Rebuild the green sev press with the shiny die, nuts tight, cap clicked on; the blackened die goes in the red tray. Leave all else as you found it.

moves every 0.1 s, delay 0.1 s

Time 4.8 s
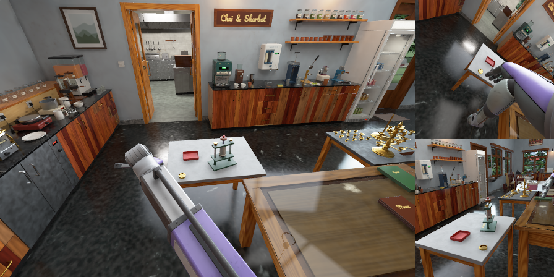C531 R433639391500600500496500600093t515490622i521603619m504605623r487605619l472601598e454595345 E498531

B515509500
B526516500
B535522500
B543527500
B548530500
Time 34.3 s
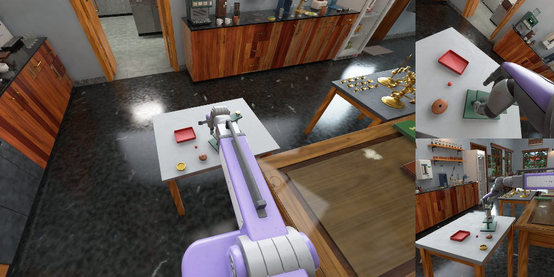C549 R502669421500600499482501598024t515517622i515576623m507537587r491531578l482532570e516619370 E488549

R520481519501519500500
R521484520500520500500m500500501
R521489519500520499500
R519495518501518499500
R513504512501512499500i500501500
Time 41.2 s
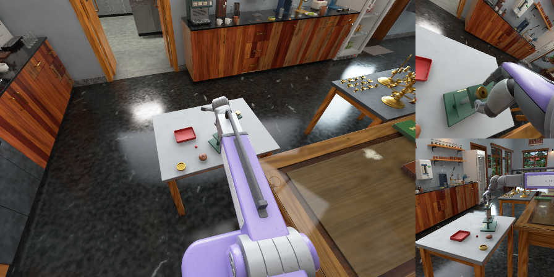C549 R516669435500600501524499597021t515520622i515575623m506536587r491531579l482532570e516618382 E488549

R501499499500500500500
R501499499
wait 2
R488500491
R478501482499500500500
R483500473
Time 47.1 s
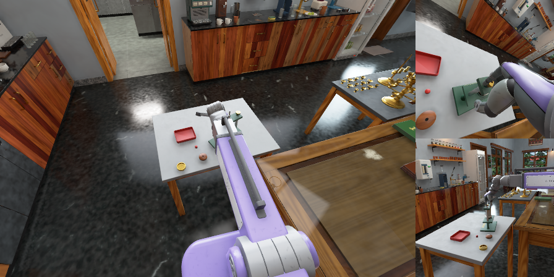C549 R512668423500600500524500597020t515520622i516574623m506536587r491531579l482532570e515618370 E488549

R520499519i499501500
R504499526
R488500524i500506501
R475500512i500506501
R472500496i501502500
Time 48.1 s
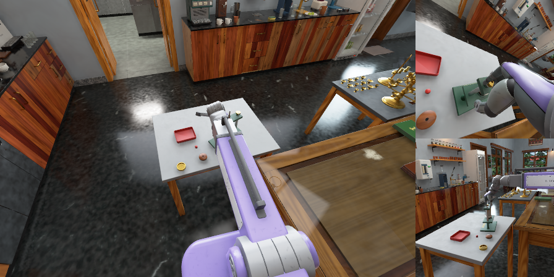C549 R512668423500600500524500597020t515520622i517575623m506536587r491531579l482532570e515618370 E488549

R520499520
R504499526i499503500
R488499525i499509500
R475499513i499510500
R470500497i500504500
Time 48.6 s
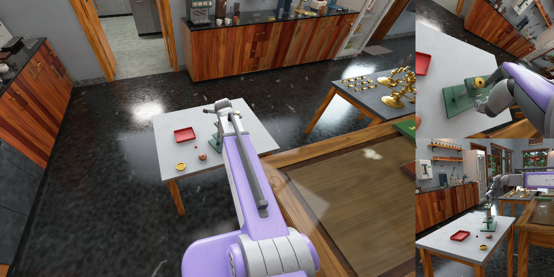C549 R516668432500600500525500597021t515520622i514577623m506536587r491531579l482532570e514618380 E488549

R481499480i501499500
R496499472i501497500
R514499476i501496500
R526499487i499493500
R529499504i498497500
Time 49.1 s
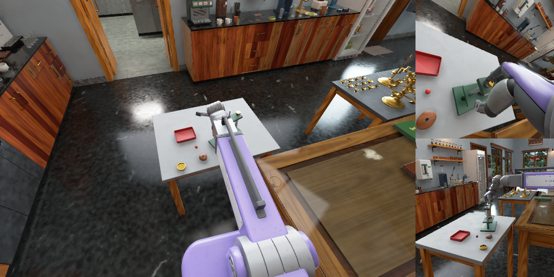C549 R511668424500600500524500597022t515520622i517577623m506536587r491531579l482532570e513618371 E488549

R521499519i498500500
R504499527i498502500
R488499525i498507500
R475500513i499508500
R472500496i500502500
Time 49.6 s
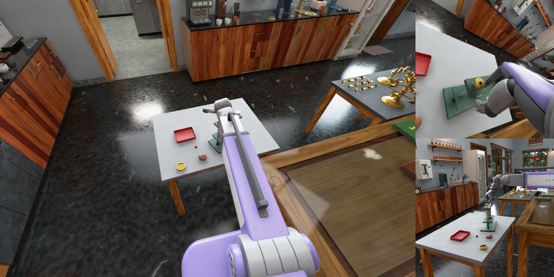C549 R517668431500600500525500597021t515520622i514575623m506536587r491531579l482532570e517618379 E488549

R483499480
R496499472i501497500
R514499476i500495500
R526499487i499497500
R527499505
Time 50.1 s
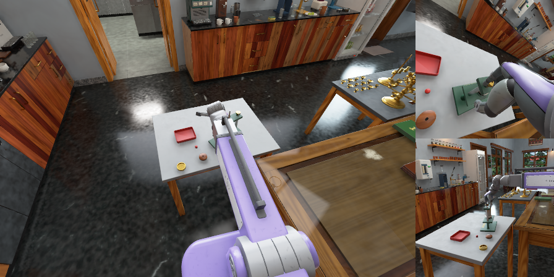C549 R511668424500600500524500597021t515520622i516575623m506536587r491531579l482532570e513618371 E488549

R519499520
R504500529i500501500
R491500530
R489500520501500500500i500501500
R495499508
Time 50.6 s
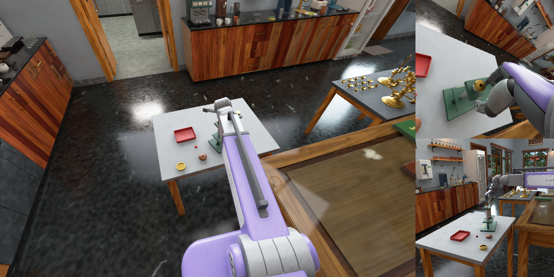C549 R517668433500600499525501597021t515520622i515575623m506536587r491531579l482532570e517618380 E488549

hold
Rt500501500i500498500
Rt499505500i500495500
R501500499i500495500
Rt500504500i500495500
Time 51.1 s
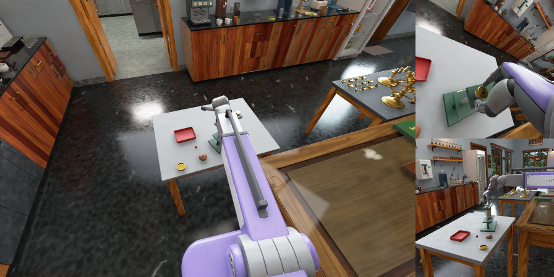C549 R516668435500600500525500597018t515521622i515573623m506536587r491531579l482532570e516618382 E488549

Rt500504500i500495500
Ri500494499
Rt500504500i501494499
Rt500501500i500499500
Rt501506498i501495499m500500498r500500498l500500499
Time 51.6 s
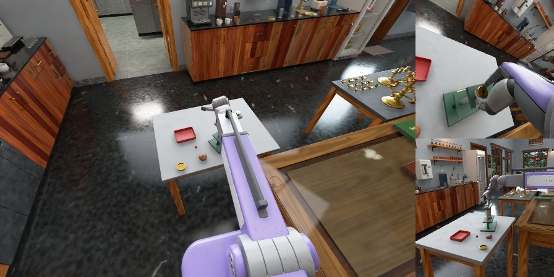C549 R516668435500600500525500597010t515526622i515566623m506536587r491531579l482532570e516618382 E488549

Rt501511496i501489498m501498496r500499496l501499496
Rt502513496i502486497m501498496
Rm500498496r500499496l502499496
Rt501512497m500498496r500499496l502500496
Rm500498496r500499496l501500496
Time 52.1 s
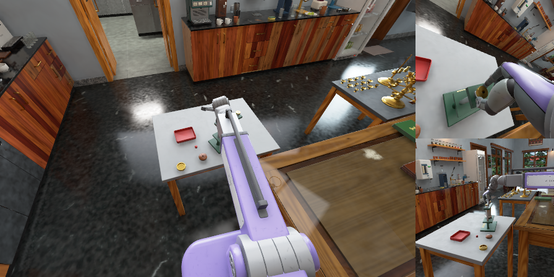C549 R516668435500600500525500597007t515527621i515565623m507534583r492530575l483531566e516618382 E488549

Rm500499496r500499496l501499496
Rm500499496r500499496l500499496
Rm500499496r500499496l500499496
R501498499m500499496r500499496
R501497499m500499496r500499496l500501498
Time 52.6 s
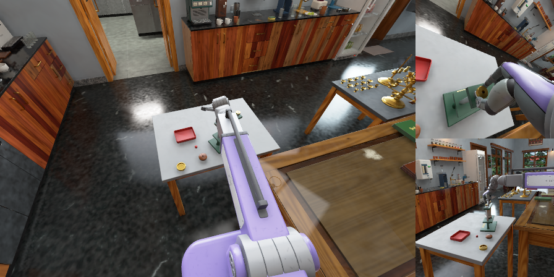C549 R516668435500600500525500597006t515527622i515565623m507532576r492529569l483530559e516618382 E488549

R501496499m500499496r500500496
R500496500
Rm500500497r500500497
hold
R501499499
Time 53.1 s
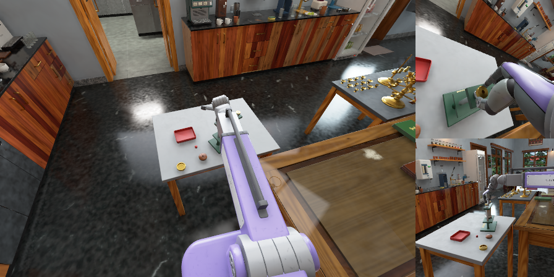C549 R516667435500600500525500597006t515527622i515565623m507531572r492528565l483531557e516617382 E488549

hold
hold
R501491499
R500484499500499500500
R494483498500493500500
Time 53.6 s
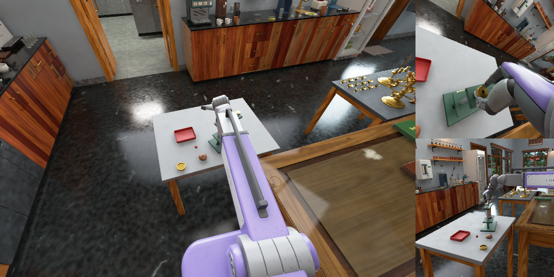C549 R516666435500600500525500597006t515527622i515565623m507532571r492528565l483531557e516616382 E488549

R488488496500487500500
R484495494500483500500
R483501494500481501500
R483505494500481501500
R484507494500481501500
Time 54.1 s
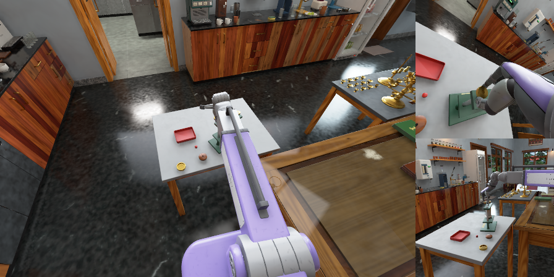C549 R509662433500600500502500600006t515527622i515565623m507532571r492528565l483531557e516613380 E488549

R483509494500481500500
R483511495500481500500
R483514495500481501500
R483518494500481501500
R483524494500481501500
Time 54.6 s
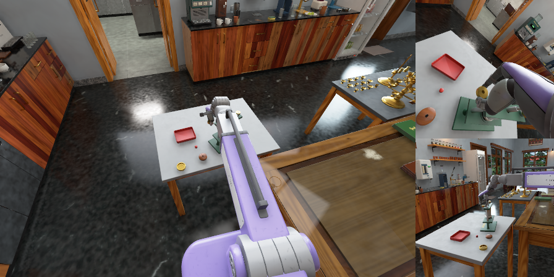C549 R500668431500600500469500595006t515527622i515565623m507532571r492528565l483531557e516617380 E488549

R484530495500482501500
R488541496500486501500
R492549497500491500500
R497553498
R499555498
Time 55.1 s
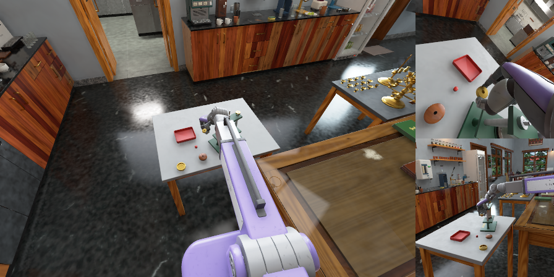C549 R493686429500600500445500583006t515527622i515565623m507532571r492528565l483531557e516633383 E488549

R501555499
R501554499
R501549499
R501540499
R500528499
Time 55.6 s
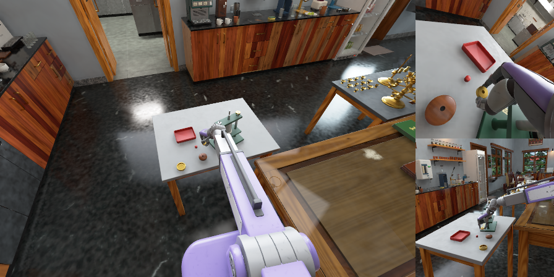C549 R493716428500600500444500583006t515527622i515565623m507532571r492528565l483531557e515660384 E488549

R501518499t501509497i501491498m500501499
R501509499t500503499i500497499m500500499r500500499
R501503500t500499500i500501500m500500501r500500501l500500501
Rm500499501r499500500l499500500
Rt500499500i500501500r500500499l500500499
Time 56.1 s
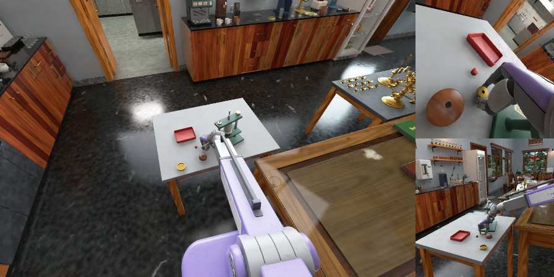C549 R493724429500600500444500583008t515526622i515567623m507532571r492528565l483531557e515664384 E488549

Rt500499500r500500499l501500500
Rt500497500i500503500l501500500
Rt500494500i500506500m500501503r500500503l500499504
Ri500507500m500501506l500500505
Rm500503512r500502507l500501509
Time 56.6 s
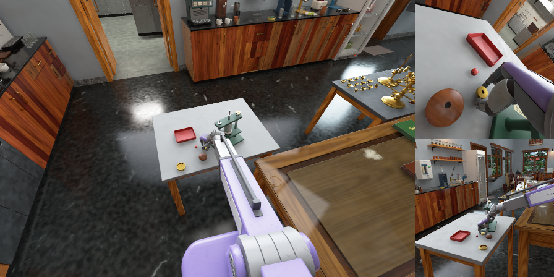C549 R493724429500600500444500583013t515523622i515570623m507531572r492528566l483531557e515664384 E488549

R500493499t500499500r500501506l500501506
R500482499r500501505l500500506
R501468499m499502504r499501503l500500505
R501455500r499501503l500501506
R501446500m500501503l500501502
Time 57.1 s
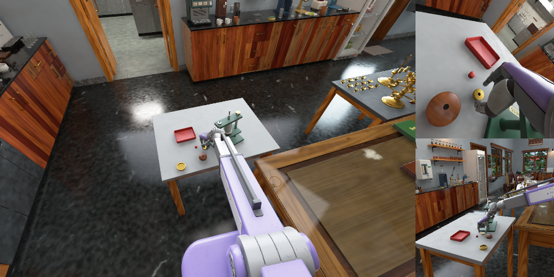C549 R493715428500600500444500583020t515520622i515575623m506535584r492530575l482531567e515654384 E488549

R501443499m500501502r500501502l500501502
R502442500l500501502
R504441501500501501500
R509442504500504500500
R515445507500507500500
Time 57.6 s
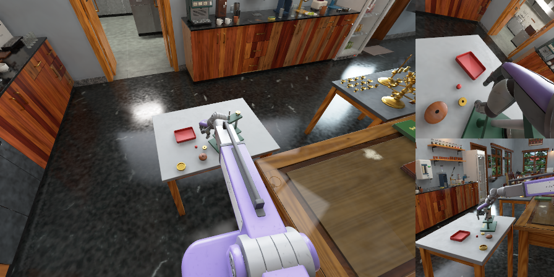C549 R493689429499600500445499583021t515520622i515575623m506536587r491531578l482532570e516635383 E488549

R522449510500510500500
R528452513500513500500
R534457516500516500500
R538463519500518500500
R540470520500519500500
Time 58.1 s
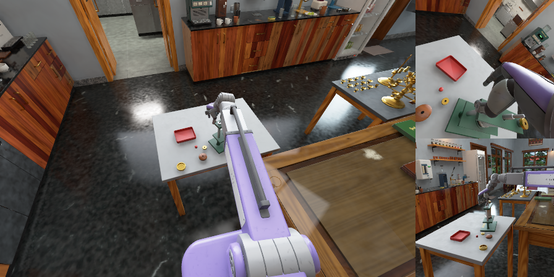C549 R505663434500600500462500592021t515520622i515575623m506536587r491531579l482532570e522614385 E488549

R541476520500520500500
R541482519500520500500
R541486520500520499500
R541493520500519499500
R541499520500519499500
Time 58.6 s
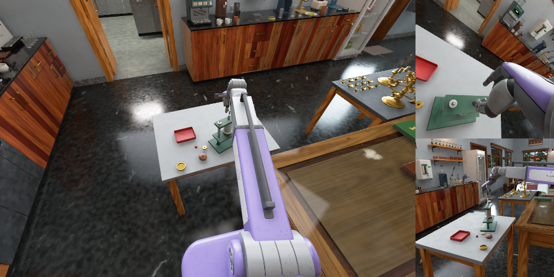C549 R525652445499600500496500600021t515520622i515575623m506536587r491531579l482532570e531604392 E488549

R539509519500519500500
R535520517500517500500
R526528512500513499500
R514528506501507499500
R505521501
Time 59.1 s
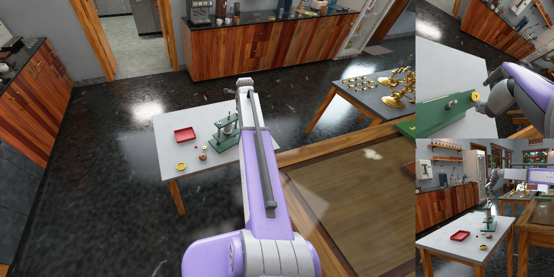C549 R544658454499600499526501597021t515520622i515575623m506536587r491531579l482532570e540609401 E488549

R501509499
hold
hold
hold
hold
R500506499t500503500i499498500
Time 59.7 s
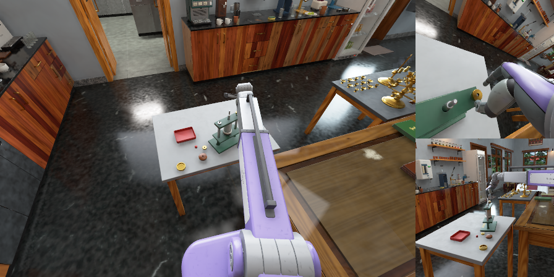C549 R545663454500600500528500596021t515520622i515575623m506536587r491531579l482532570e540614401 E488549

R499513499t500505500i499497500
R499515499499500499500i500497500
R500512500t500504500
R500507500t500503500i500497500
Rt500503500
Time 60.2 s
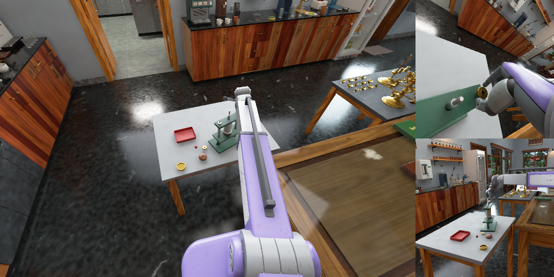C549 R544669454500600499527501596014t515525622i515572623m506536587r491531579l482532570e539618402 E488549

Rt500499500
Ri500498500
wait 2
Ri500498500
R501499499500499500500
R501499499500491500500i500498500
R501499499500482500500t500504499r500500499
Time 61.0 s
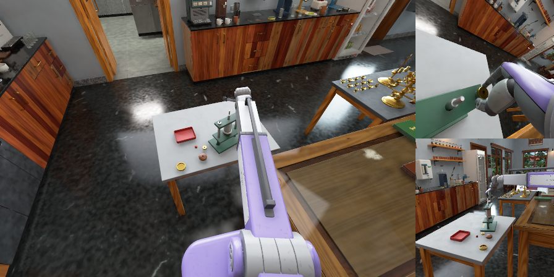C549 R544670454500600499526501597013t515524622i515568623m506536587r491531579l482532570e539619402 E488549

R501498499500477501500t502519494i503483496m500499497r500499497l501500498
R501498499501475501500t504533487i506468489m500498496r500499496l501499496
R502499499501475501500t505538481i507462483m500498496r500499496l502499496
R502498499500477500500m500498496r500499496l502499496
R501498499500485500500t503537481i507462483m500498496r500499496l501500496
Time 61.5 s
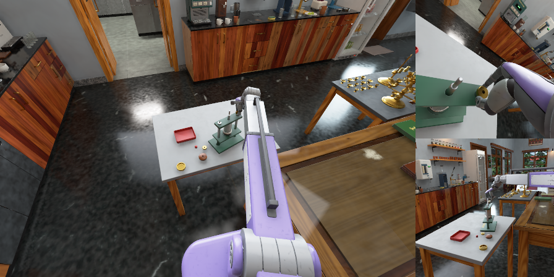C549 R545670454500600500485500599006t518528621i515565622m506534583r491530575l483531566e548619402 E488549

Rm500499496r500499496l501499496
Rt501537481m500499496r500499496l501499496
Rm501499496r500499496l501500496
Rm501499496r500499496l500500497
R500499500500496500500t500532484i506466486m500499496r500499496l500500498
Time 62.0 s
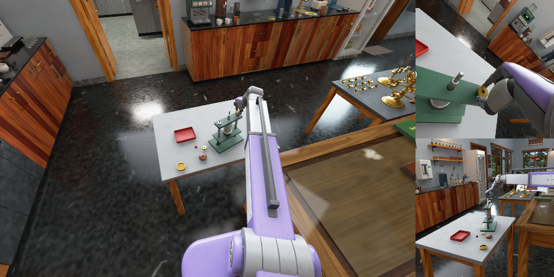C549 R545670454500600500476500597005t518529621i516565622m507532577r492529570l484531559e552619403 E488549

R499499500500488500500t500529487i505469488m500499496r500500496l500500498
R498499499500476500500t499527488i504472490m500500496r500500496
R499499499499462500500t499526490i504473491
R499499500499452501500t500524490i502475491m500501498r500500497
R499499500500448501500t506524491i494478492m500501498
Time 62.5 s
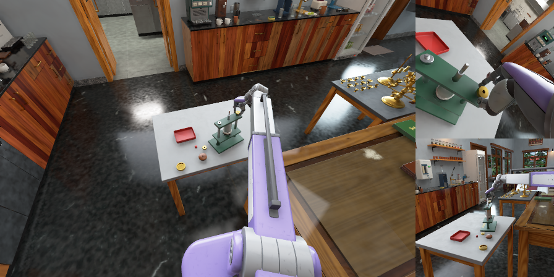C549 R544670454501600499441501581001t509530621i529560622m507532572r492528565l483531557e557619408 E488549

R499498500500448501500t512522492
R501499502500449501500t511525491i499481494m500500499r500501498
R501499502499460501500t506525491i503481494
R500499501499478501500
Rt499523491
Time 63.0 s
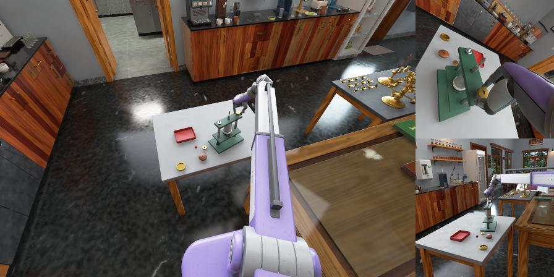C549 R544670454500600500401500514006t520528621i515565622m507533570r492529564l483531556e567619428 E488549

Rt497522492i504479494
hold
hold
R499498499t498511496i500489497r500500499
Rt501500500i498500500r500500501l501500500
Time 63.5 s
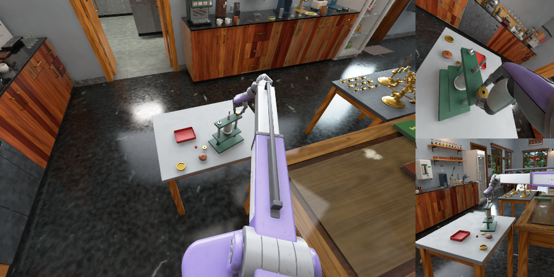C549 R544670454500600499401500511006t519528622i517565623m507533570r492529564l483531556e567619430 E488549

Rr499500500l500500499
Rt502500500i500501500r500500499l499500500
R499498499i500501500r500500499l500500501
R500498499500503500500t500500499l500500501
R500499499500517500500t500497499i500505500m500500501r500500501
R500499499501532500500t497494499i499507500m500500503r500501507l500500506
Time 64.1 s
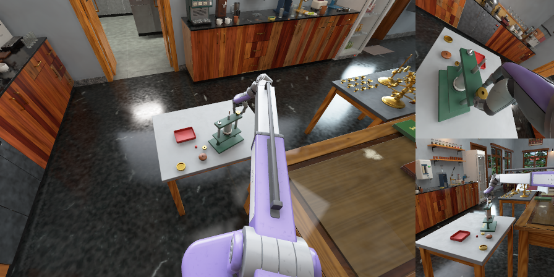C549 R544669454500600499401500515010t520524622i516567623m507533570r492529565l483531556e567619430 E488549

R500499498501541500500t495494500m499502511r499501506l500499507
R500498498501540500500t496497500i500504500m500501507l500501507
R500497499501527500500t497500501i500502500m499503511r499501507l500501506
R500496499r500501506
Rm499502507
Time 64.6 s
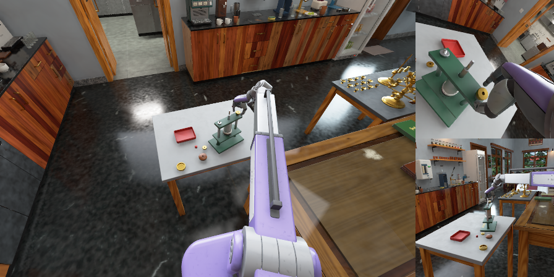C549 R544669454500600500424500565020t516519622i515575623m506534581r491530574l482531565e563618414 E488549

Rr500501502l500501505
Rm500501502
Rl500501502
Rl500501502
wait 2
R503500484
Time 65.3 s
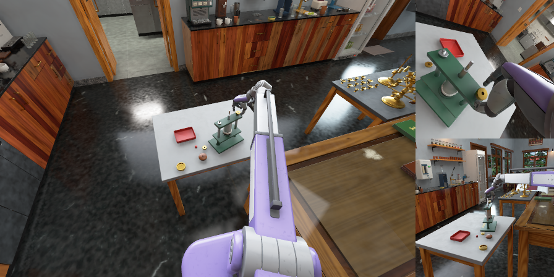C549 R544668454500600500425500566021t515520622i515575623m506536586r491531578l482532570e562618414 E488549

R507501471
R516501470
R524500482
R526499500
R523499516i499498500
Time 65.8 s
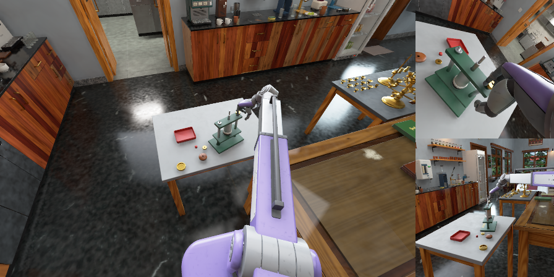C549 R551669444500600500425500566021t515520622i516576623m506536586r491531578l482532570e567619404 E488549

R508499526
R492499526
R477498514
R472499499i499506501
R476499482i500507501
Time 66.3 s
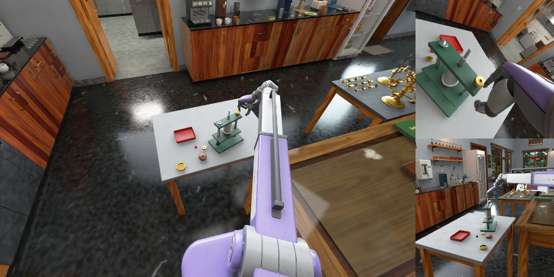C549 R550669454500600500425500566020t515520622i514573623m506536587r491531578l482532570e569618413 E488549

R489499472
R508498473i501497500
R522499483i500496500
R526499501i500496500
R523499516i499494500
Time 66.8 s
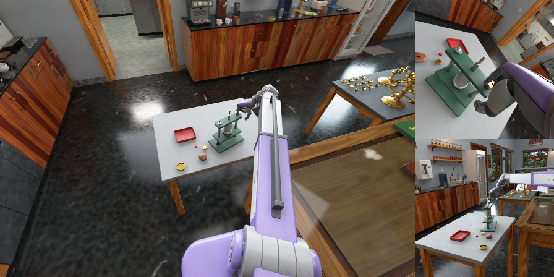C549 R552669445500600500424500565021t515520622i516576623m506536587r491531578l482532570e569618405 E488549

R508499526i498498499
R492499526
R478499514i499503500
R472499499i499508501
R476499482i500509501
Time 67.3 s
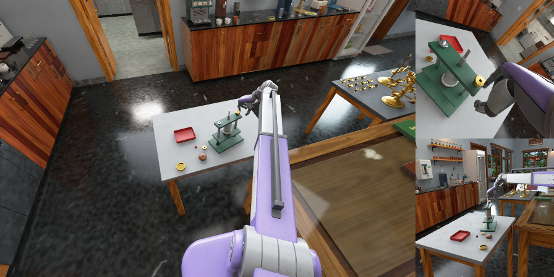C549 R550669454500600500425500566019t515520622i515571623m506537587r491531578l482532570e569618414 E488549

R489499471i501503500
R508499473i501499500
R522499482i501496500
R526499500i500495500
R523499515i499493500
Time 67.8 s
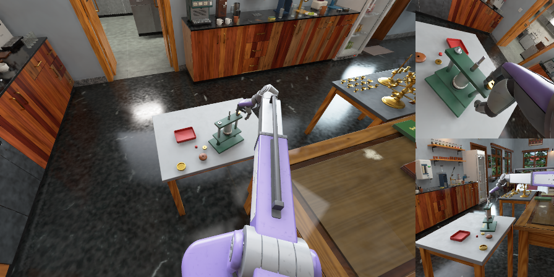C549 R550669444500600500424500566024t515520622i517580623m506537587r491531578l482532570e567618405 E488549

R509500526i498496499
R493500526i498500499
R478499515i499502500
R472499500i498508501
R476499483i499510501
